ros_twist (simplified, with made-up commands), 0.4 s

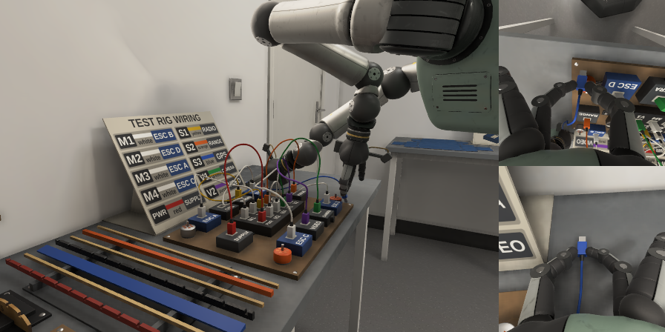R 683 184 16, 77 36 -53, 46 -89 6, 10, tips 0 -15 146, 23 103 129, 0 13 145, -23 103 129. L 355 75 58, 18 3 -98, -50 86 -6, 10, tips 0 13 143, 23 -102 129, 0 -15 146, -23 -103 129. Base. Camera -269 751 317, 84 -49 -21, -50 -86 0

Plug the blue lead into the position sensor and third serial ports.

right_twist: {linear: {x: 0.002, y: -0.024, z: 0.052}, angular: {x: -0.19, y: 0.33, z: -0.04}}
right_gripper: {position: 0.000}
right_thumb: {thumb_x: 0.000, thumb_y: 0.000, thumb_z: 0.000}
right_index: {index_x: 0.000, index_y: 0.000, index_z: 0.000}
right_middle: {middle_x: 0.000, middle_y: 0.000, middle_z: 0.000}
right_ring: {ring_x: 0.000, ring_y: 0.000, ring_z: 0.000}
left_twist: {linear: {x: 0.010, y: 0.002, z: 0.018}, angular: {x: 0.00, y: 0.00, z: 0.00}}
left_gripper: {position: 0.000}
left_thumb: {thumb_x: 0.000, thumb_y: 0.000, thumb_z: 0.000}
left_index: {index_x: 0.000, index_y: 0.000, index_z: 0.000}
left_middle: {middle_x: 0.000, middle_y: 0.000, middle_z: 0.000}
left_ring: {ring_x: 0.000, ring_y: 0.000, ring_z: 0.000}
cmd_vel: {linear: {x: 0.000, y: 0.000}, angular: {z: 0.000}}
